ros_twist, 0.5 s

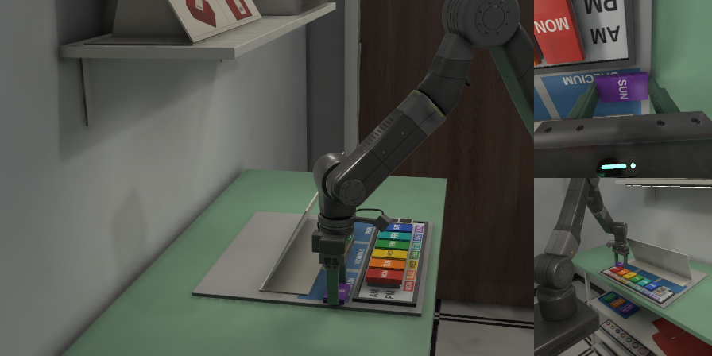R 554 155 22, 0 0 -100, 2 100 0, 69. Base. Camera 350 1448 645, 24 -93 -29, -97 -24 -3

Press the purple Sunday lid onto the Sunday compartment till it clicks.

twist: {linear: {x: -0.004, y: -0.021, z: 0.042}, angular: {x: 0.00, y: 0.01, z: -0.09}}
gripper: {position: 0.060}
cmd_vel: {linear: {x: 0.000, y: 0.000}, angular: {z: 0.000}}
